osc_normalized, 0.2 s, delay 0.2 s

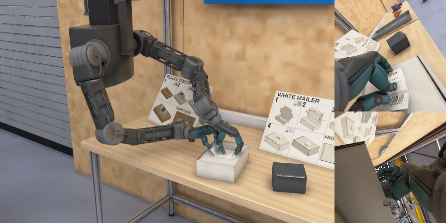R 543 -60 102, 68 -61 -42, 65 22 73, 17, tips 15 31 124, 21 62 125, 4 63 126, -13 63 122. L 609 -74 90, 7 0 -100, -99 -14 -7, 37, tips 16 -20 123, 21 -71 125, 4 -72 125, -12 -72 122. Base. Camera 910 -1543 758, -35 88 -31, 93 36 -2

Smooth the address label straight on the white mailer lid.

[0.000, 0.000, -0.004, 0.000, 0.000, 0.000, 0.66, 0.000, 0.000, 0.000, 0.000, 0.000, 0.000, 0.000, 0.000, 0.000, 0.000, 0.000, 0.000, 0.000, 0.000, 0.000, 0.000, 0.000, 0.000, 0.85, -0.001, -0.039, -0.018, 0.000, 0.028, -0.013, 0.000, 0.010, -0.007, 0.000, 0.000, 0.000, 0.000, 0.000, 0.000]
